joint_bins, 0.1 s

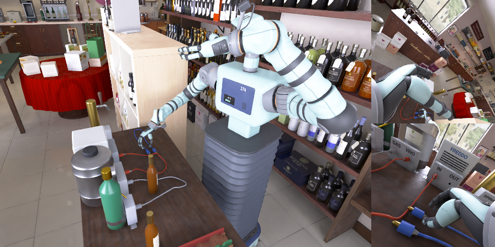R joints -15 49 -7 110 45 -44 53, 369 -373 33, 16 30 -94, 96 -26 8, 26, tips 12 20 105, 18 58 106, 3 58 105. L joints 88 71 -34 98 137 -66 122, 427 93 697, -17 -99 -4, -90 13 42, 81, tips 13 10 103, 18 -89 104, 3 -89 105. Torso joints 373. Base. Camera 880 604 822, -55 -67 -50, -78 63 2

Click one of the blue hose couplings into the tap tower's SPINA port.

129 125 126 126 125 129 128 83 128 128 128 128 128 128 128 128 128 128 128 128 128 128 128 128 255 128 128 128 128 128 128 128 128 128 128 128 128 128
